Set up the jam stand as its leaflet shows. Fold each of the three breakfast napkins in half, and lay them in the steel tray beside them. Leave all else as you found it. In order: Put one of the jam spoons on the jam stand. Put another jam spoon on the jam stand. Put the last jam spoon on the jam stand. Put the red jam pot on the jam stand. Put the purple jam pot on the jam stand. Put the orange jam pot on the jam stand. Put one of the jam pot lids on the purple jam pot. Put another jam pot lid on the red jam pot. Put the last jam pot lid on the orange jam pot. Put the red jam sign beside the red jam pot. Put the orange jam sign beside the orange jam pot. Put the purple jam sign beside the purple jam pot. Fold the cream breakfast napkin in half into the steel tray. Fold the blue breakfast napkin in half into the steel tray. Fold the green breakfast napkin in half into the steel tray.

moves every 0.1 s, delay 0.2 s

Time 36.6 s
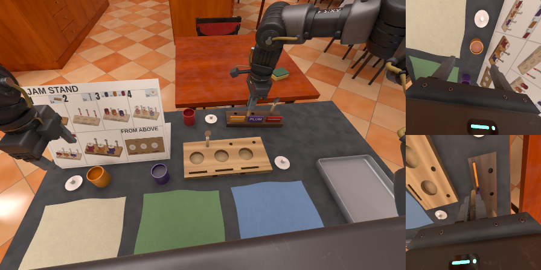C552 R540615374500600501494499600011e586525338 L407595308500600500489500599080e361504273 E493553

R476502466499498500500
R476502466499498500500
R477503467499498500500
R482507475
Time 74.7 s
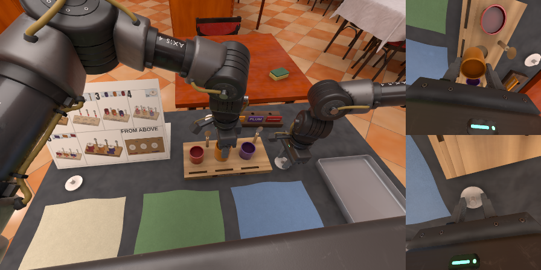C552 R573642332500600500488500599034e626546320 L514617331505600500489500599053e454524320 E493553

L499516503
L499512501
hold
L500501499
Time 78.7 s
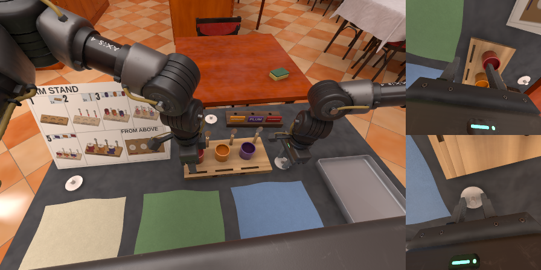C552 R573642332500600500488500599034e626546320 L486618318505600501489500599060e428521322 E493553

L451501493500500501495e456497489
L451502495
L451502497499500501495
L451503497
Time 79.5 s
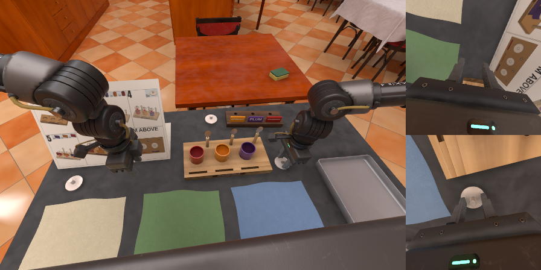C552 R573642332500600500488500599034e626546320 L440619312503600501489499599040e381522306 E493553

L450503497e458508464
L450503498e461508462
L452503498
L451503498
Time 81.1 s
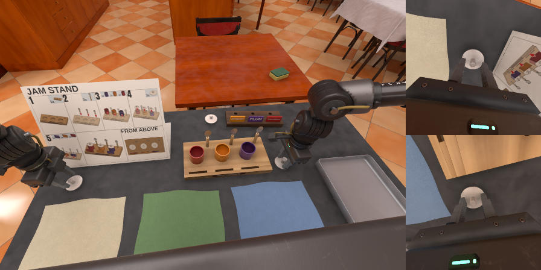C552 R573642332500600500488500599034e626546320 L382638308504600500489500599035e346542266 E493553

L500502500
hold
hold
R500500500500500500497
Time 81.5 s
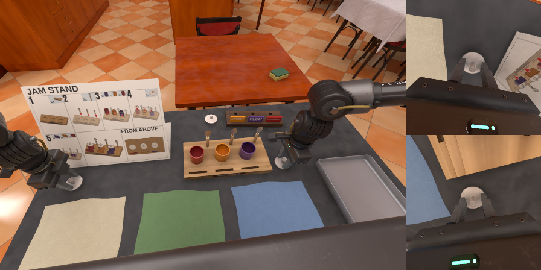C552 R573642332500600500488500599034e626546320 L382642308504600501489500599035e346544267 E493553

hold
hold
R500500500500500500497
hold
R500501500500500500497
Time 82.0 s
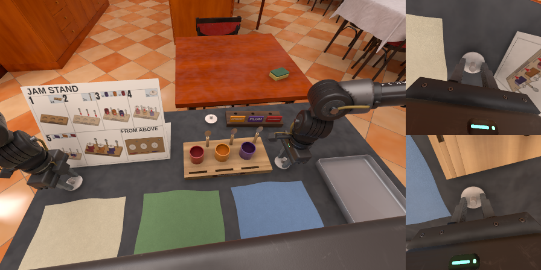C552 R573642332500600500488500599028e626546320 L383642308504600501489500599035e346544267 E493553

hold
R500501500500500500497
hold
R500501500500500500497
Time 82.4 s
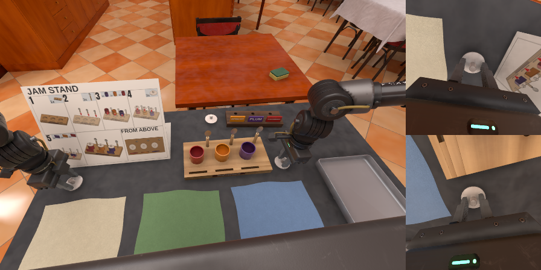C552 R573642333500600500488500599022e626546320 L383642308504600501489500599035e346544267 E493553

hold
R500501500500500500497
hold
R500501500500500500497
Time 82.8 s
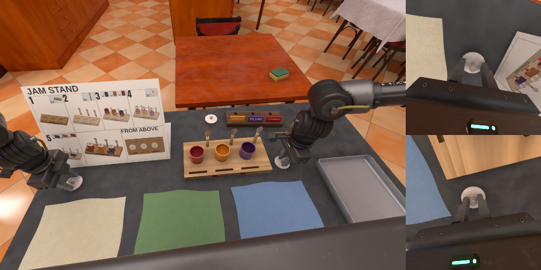C552 R573642333500600500488500599017e626546320 L383642308504600501489500599035e346544267 E493553

hold
R500501500500500500497
hold
R500501500500500500497
R500501500500500500497
R500501500500500500497
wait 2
R500493500
R500485500500500500497
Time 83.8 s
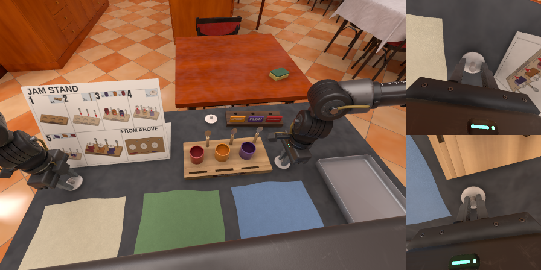C552 R573642333500600500488500599014e626546320 L383642308504600501489500599035e346543267 E493553

R500477500
R500471500e501481496
R498471499e500478497
R494473499e496480500
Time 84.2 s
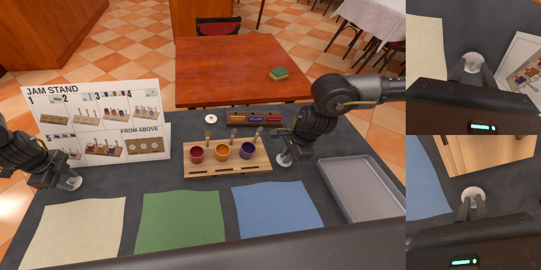C552 R573634332500600500488500599014e627540319 L382642308504600501489500599035e346543267 E493553

R488478500e491479505
R481483500e482478511
R475489500e476484516
R470493500e473489519
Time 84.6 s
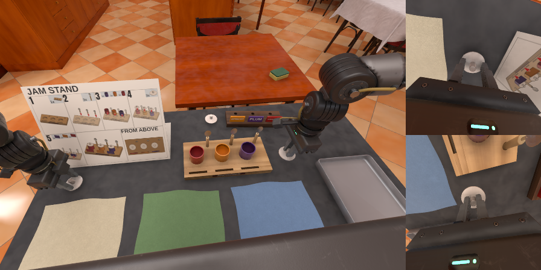C552 R570624332500600500489500599014e624533319 L382642308504600501489500599035e346543267 E493553

R468495499e471492519
R467496499e469493519
R468496500e469494517
R469496503e470495515
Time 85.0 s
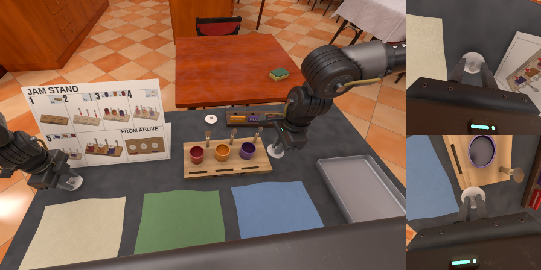C552 R558620332500600500489500599014e613527327 L383642308504600501489500599035e346544267 E493553

R472499509e473498513
R476501514e477500511
R482504515e483503509
R489506514e488505506
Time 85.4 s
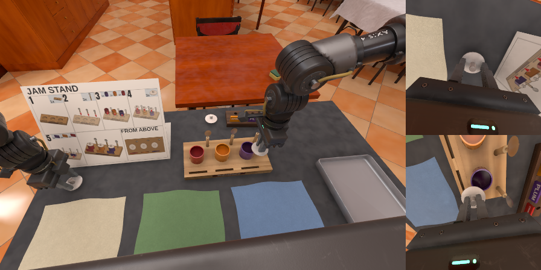C552 R544619334500600500489500599014e599525334 L383642308504600501489500599035e346543267 E493553

R495509508
R498510502
R500506500
hold
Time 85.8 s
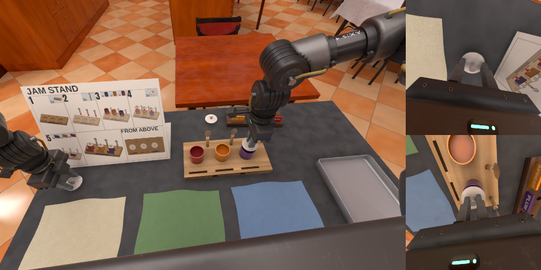C552 R538622339500600500489500599014e593527336 L383642308504600501489500599035e346543267 E493553

hold
R500500500
hold
R500503500
R500506499
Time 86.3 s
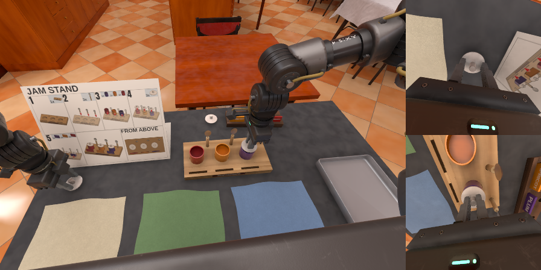C552 R538624339500600500488500599014e593528337 L383642308504600501489500599035e346543267 E493553

R500506499
R500505500
hold
R500502500
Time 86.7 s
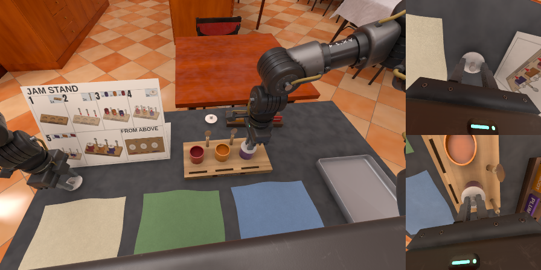C552 R538626339500600500489500599014e593530337 L383642308504600501489500599035e346543267 E493553

hold
hold
R500502500500500500518
hold
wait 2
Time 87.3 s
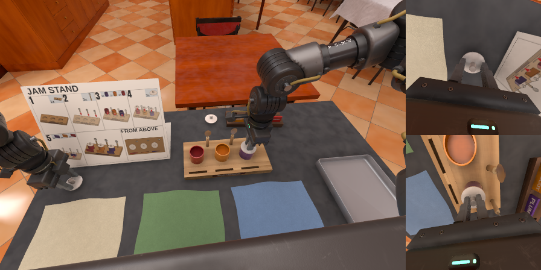C552 R538626339500600500488500599014e593530338 L383642308504600501489500599035e346543267 E493553

hold
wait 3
R501495499
R501487499
R500477500
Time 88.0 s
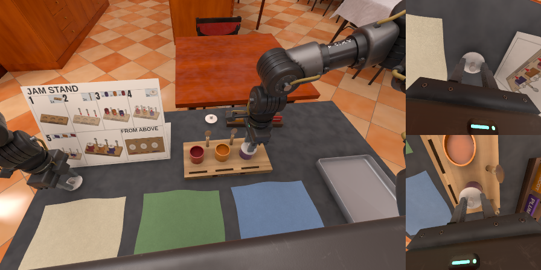C552 R538626339500600500489500599032e593530338 L383642308504600501489500599035e346543267 E493553

R499470500
R498468505
R495471511e497478494
R490481521500500501500e491485498
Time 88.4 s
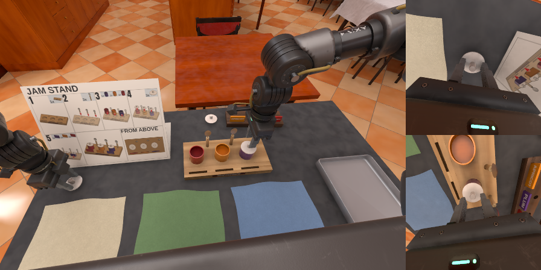C552 R538617339500600500489500599032e594524335 L383642308504600501489500599035e346543267 E493553

R486490529
R483496535499500501500
R481500538500500502500
R480503538
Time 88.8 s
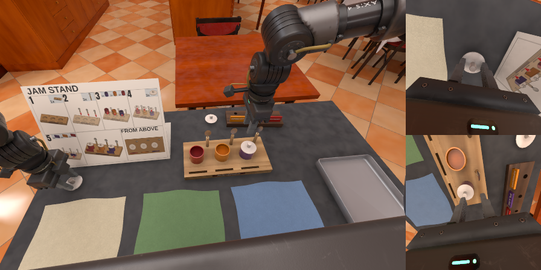C552 R534608347499600500488500599032e590517335 L383642308504600501489500599035e346543267 E493553

R479505537500500501500
R478510535500500501500
R477514533e466511509
R476518531e462512508
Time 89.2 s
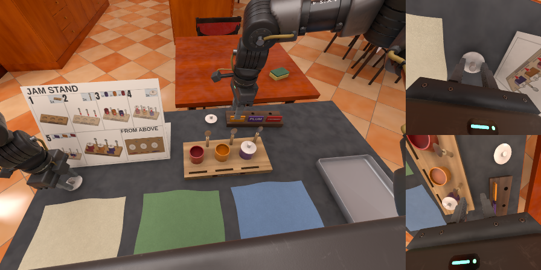C552 R525608364497600499489501599032e579520338 L382642308504600501489500599035e346543267 E493553

R475519530
R475520530
R477521528
R482525522
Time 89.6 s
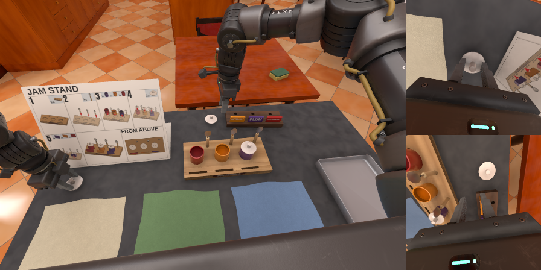C552 R514616378497600498488501599032e562527342 L383642308504600501489500599035e346544267 E493553

R487530516
R494532509
R499531504
R500527501
